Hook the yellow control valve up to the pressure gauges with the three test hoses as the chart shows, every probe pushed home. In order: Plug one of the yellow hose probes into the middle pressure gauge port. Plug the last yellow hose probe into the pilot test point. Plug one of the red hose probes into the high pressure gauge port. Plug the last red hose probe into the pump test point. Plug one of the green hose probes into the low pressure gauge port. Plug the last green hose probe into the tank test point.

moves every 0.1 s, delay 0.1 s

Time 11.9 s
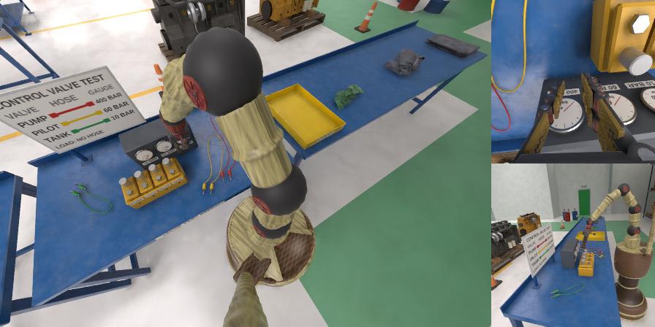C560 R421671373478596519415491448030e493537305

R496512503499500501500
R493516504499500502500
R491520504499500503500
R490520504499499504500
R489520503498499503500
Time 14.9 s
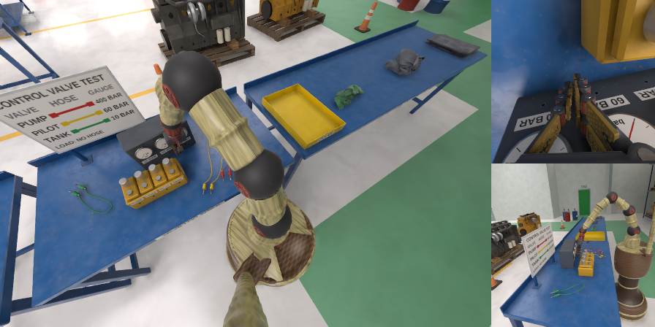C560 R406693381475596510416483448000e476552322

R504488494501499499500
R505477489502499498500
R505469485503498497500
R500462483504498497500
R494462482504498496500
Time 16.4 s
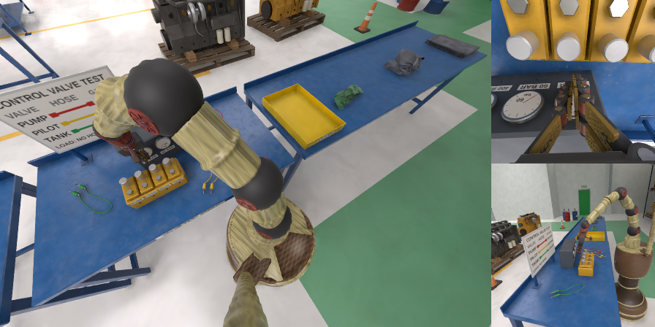C560 R379668355484596521419500441000e472544302

R483519496
R488524501500499500500
R492524504
R496522504
R499515503
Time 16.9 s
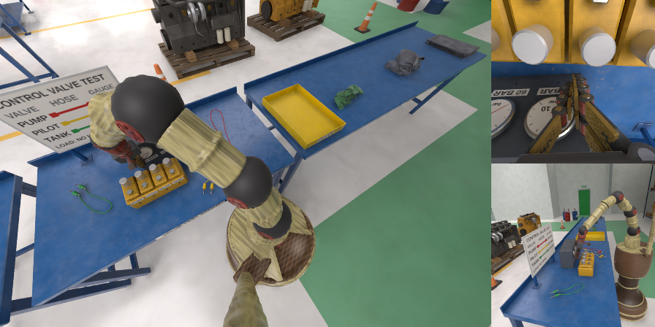C560 R372679354485597521420500441000e462551304

R500508502
R501503502
R500500502
R498499504500501501500
R495498505500502501500
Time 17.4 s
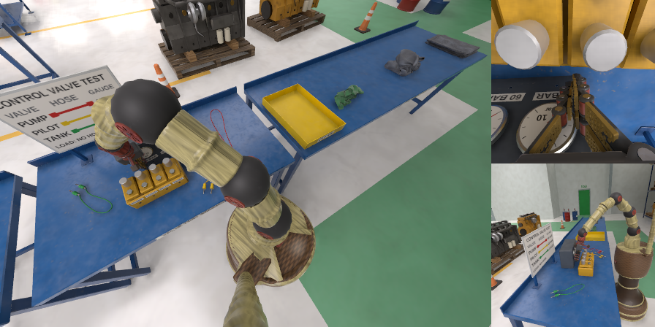C560 R371683355484597521420500441000e459554306

R494498506500503500500
R491498509500504500500
R489498512501504501500
R488498514502503502500
R488498514502503502500
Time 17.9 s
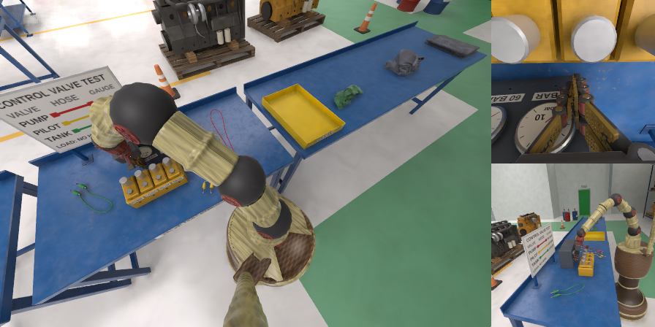C560 R367683358487597521416500445000e455556309

R488498515501504502500
R488497515501504502500
R488497516502504502500
R489497516503504502500
R489497516502503502500
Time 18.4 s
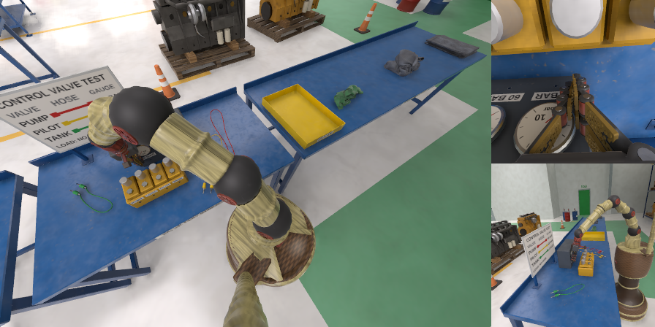C560 R363684361488597521413500451000e452560311

R490497516502504502500
R490497516502504502500
R491496515503504502500
R491496516503504502500
R491496515
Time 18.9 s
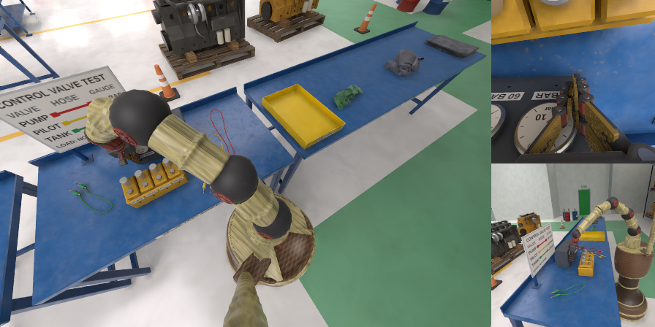C560 R360684364489597522410500455000e450562312

R492496515502503502500
R493496513
R495496511502502501500
hold
hold
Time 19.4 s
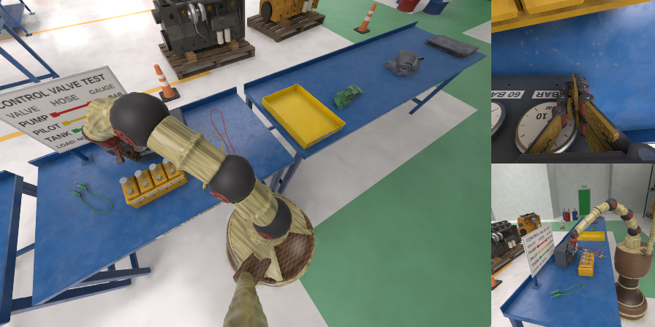C560 R358684367490597522409500459000e448565313

hold
hold
R500496503502501502530
R502495500
R505491493501500501500
R508486488501498500500
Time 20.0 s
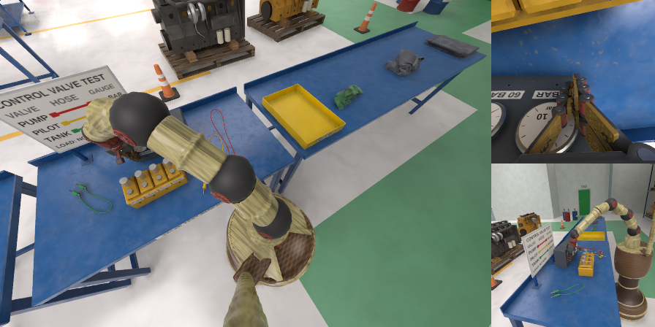C560 R359683366489597523409500460000e450563311

R514479486501493500500
R519475489500487501500
R523474494500483501500
R525477497499481500500
R524480498499480499500
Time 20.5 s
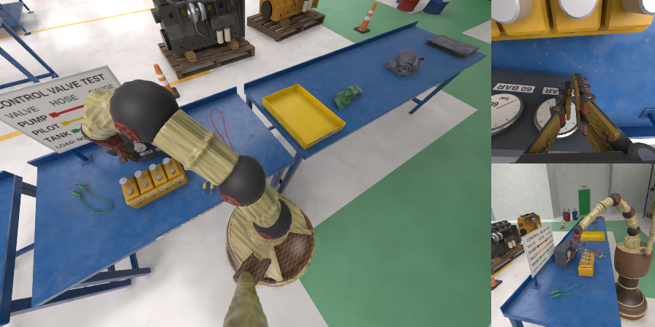C560 R365674361484596522416499445007e459554307

R523480498499480500500
R524480498499481500500
R524479498499481500500
R525480498499480499500
R524482497500480499500
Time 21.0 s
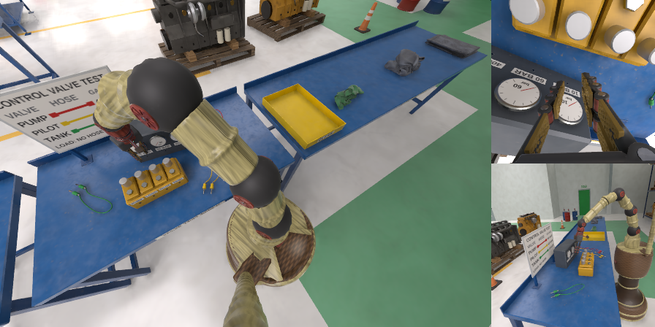C560 R377665359478596515440499420030e472545305

R525485496500480500500
R525487495499480500500
R526489495499480500500
R525491495499480500500
R525493495500480500500
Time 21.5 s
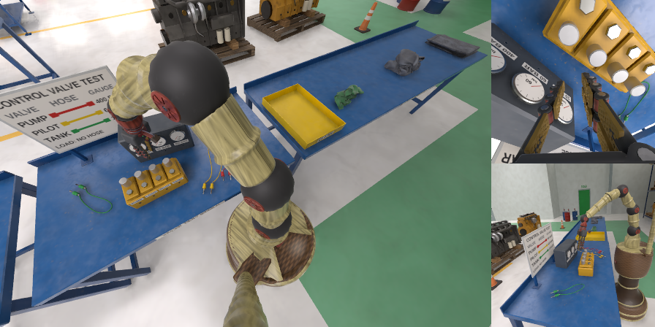C560 R390657357474596505476498403030e485538302

R526495494500480499500
R527497493500480499500
R527498492500480500500
R527499492500480500500
R527500492500480500500
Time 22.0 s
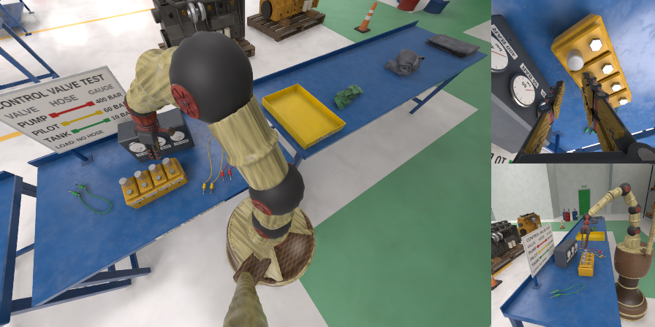C560 R403656353474596496511499401030e493536300

R526501492500480500500
R527502492499480500500
R526503491500480500500
R526504491500480499500
R524505491500480500500
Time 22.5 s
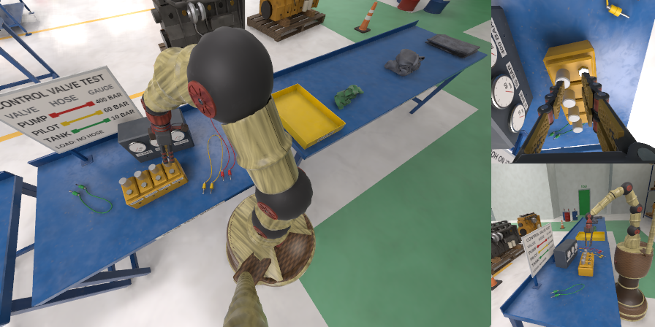C560 R414658349476596488542499409030e497535299

R524506491500481500500
R523508490500481500500
R522508490500480500500
R522510490500480499500
R521512490500480499500
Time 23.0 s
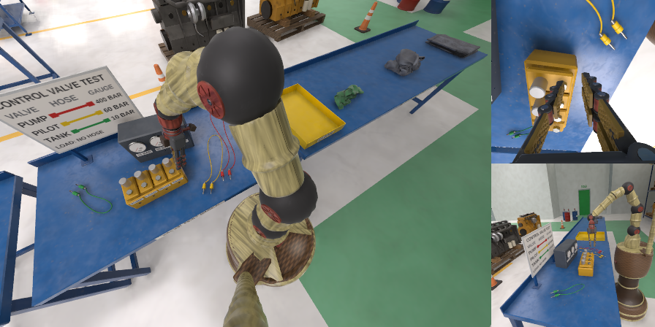C560 R426662344482596480574500432030e500534298

R520514489500480500500
R519515488500480500500
R519515488500480500500
R519514488500480500500
R519515488500480500500
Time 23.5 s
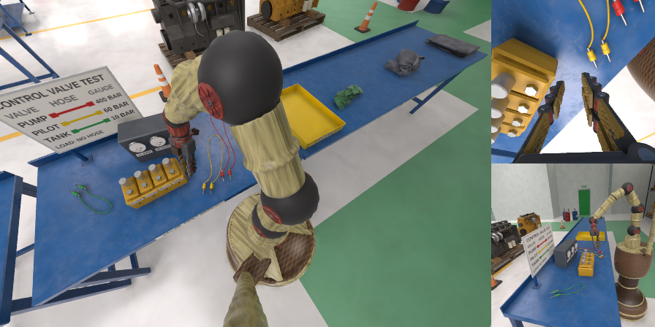C560 R435670339490597476591499459030e499535299

R518515488500481500500
R518516489500481500500e493503506
R517517490500483500500e492503507
R513518492500487500500e491505508
R508517495500492500500e491506509
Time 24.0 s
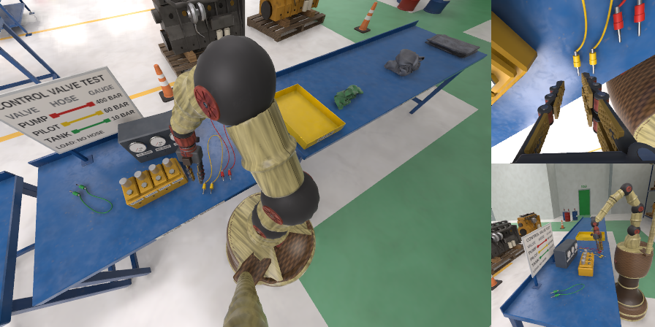C560 R444680332499597474600499494030e497538301

R505512497e492506508
R503507499500499500500e495504506
Re497503504
hold
R501498500
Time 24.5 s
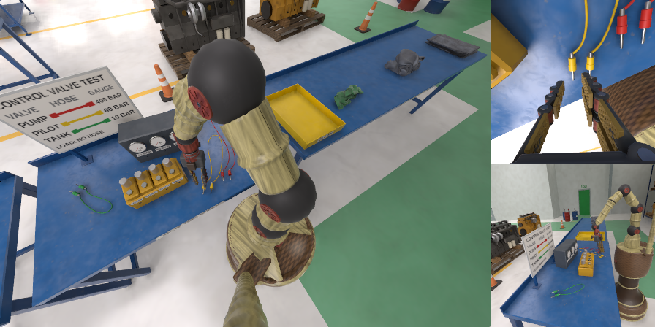C560 R446685331501597474600499499030e495539303

hold
R501500501
R501502502
R501506504
R502514507
R502520509
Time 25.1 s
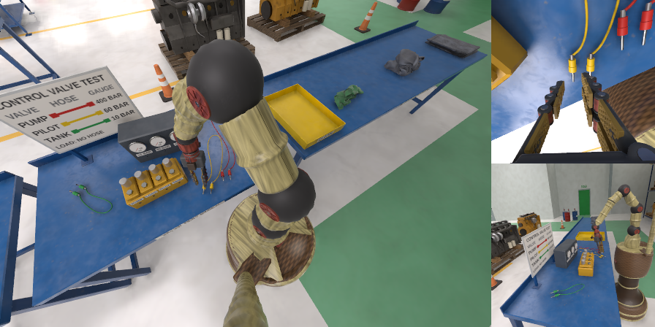C560 R445687332501597474600499499030e494540304

R501523508
R501522505
R502519502
R502515500
R501509500
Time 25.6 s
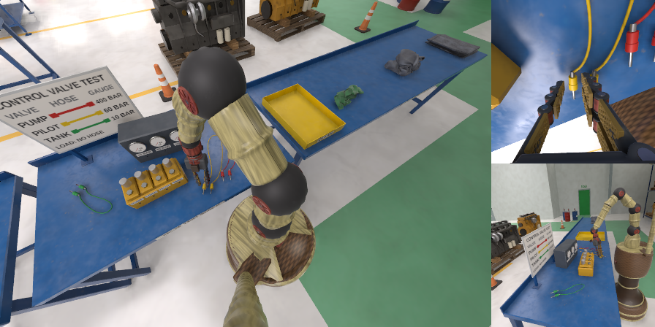C560 R446698335501596473600499499030e488545311

R501505500500501501500
R501502501500507501500
R502500502500515500500
R503501502500519500500
R503501502500520500500
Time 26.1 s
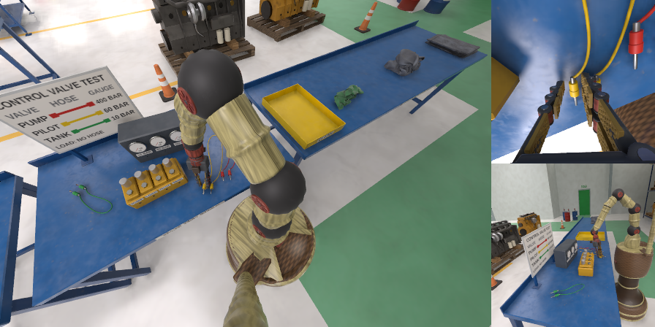C560 R445701336498596474599499490030e487547313

R503501501500520500500
R503501501500519500500
R502501500500512500500
hold
hold
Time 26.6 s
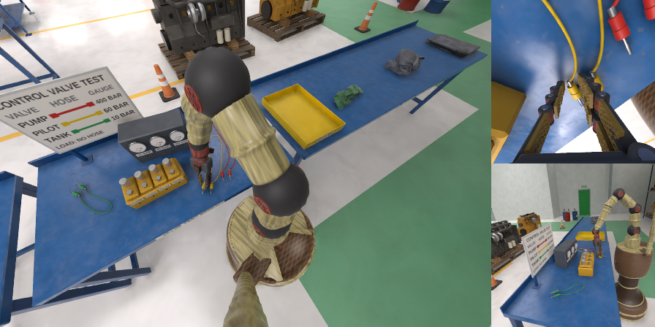C560 R446701337490597476591499460029e489546313

R501501499500501500470
hold
R502500499500500501500
hold
hold
